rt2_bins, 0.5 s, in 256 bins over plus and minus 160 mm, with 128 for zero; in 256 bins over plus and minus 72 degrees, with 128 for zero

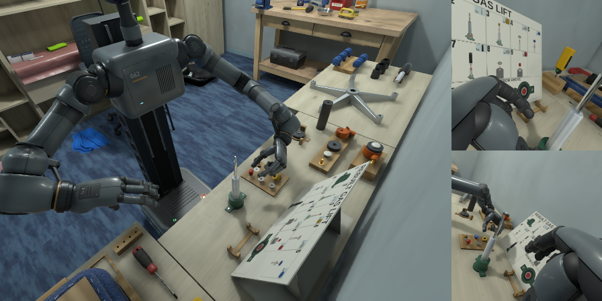R 507 -318 1041, 5 42 -91, 58 73 37, 96, tips 17 -13 122, 29 106 123, 6 107 125, -18 107 121. L 599 73 903, -32 -80 -50, -91 40 -5, 25, tips 17 -17 124, 26 -74 125, 6 -44 75, -13 -40 67. Base. Camera 925 -381 1525, -53 49 -69, 70 71 -4

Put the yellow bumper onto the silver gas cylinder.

0 128 128 128 128 128 128 0 128 128 128 128 128 128 128 128 128 128 128 128 132 155 125 158 114 123 207 128 125 128 128 129 128 128 128 128 128 127 128 128 128 128
